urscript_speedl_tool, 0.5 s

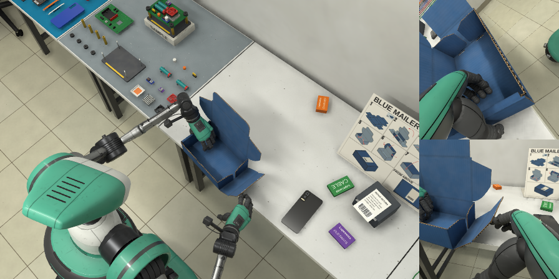R -37 1615 611, -25 76 61, 76 -24 61, 96, tips 15 -12 123, 21 106 124, 4 106 125, -13 107 121, -28 104 103. L -163 1677 917, -10 99 11, -66 -15 73, 57, tips 15 -10 124, 21 -81 125, 4 -81 125, -13 -78 122, -27 -79 110. Base. Camera 1699, -6 87 48, 100 7 0

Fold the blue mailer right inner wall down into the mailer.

speedl(in_tool([0.093, 0.010, 0.055, -0.47, -0.20, -0.16]), a=5) # right
rq_move(0) # right
set_thumb([0.000, 0.000, 0.000]) # right
set_index([0.002, 0.001, -0.001]) # right
set_middle([0.000, 0.000, 0.000]) # right
set_ring([0.000, 0.000, 0.000]) # right
set_little([0.000, 0.000, 0.000]) # right
speedl(in_tool([0.000, 0.000, 0.000, 0.00, 0.00, 0.00]), a=5) # left
rq_move(107) # left
set_thumb([0.000, 0.000, 0.000]) # left
set_index([0.000, 0.000, 0.000]) # left
set_middle([0.000, 0.000, 0.000]) # left
set_ring([0.000, 0.000, 0.000]) # left
set_little([0.000, 0.000, 0.000]) # left
set_base([0.000, 0.000, 0.000])
